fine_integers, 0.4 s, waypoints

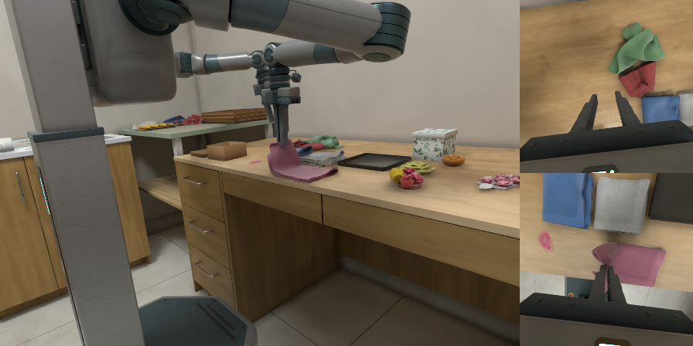R 449 -110 824, 0 3 -100, -2 -100 -3, 6. L 713 215 872, 21 -5 -98, 0 -100 5, 42. Base. Camera -209 -832 962, 59 77 -23, 78 -62 -9
44864,-10960,82417,-31083,338,13,640,71269,21512,87188,30698,66,3274,4238,0,0,0

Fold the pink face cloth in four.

44702,-17074,83098,-29086,316,56,512,71271,21554,87121,30734,39,3207,4238,2,-1,0
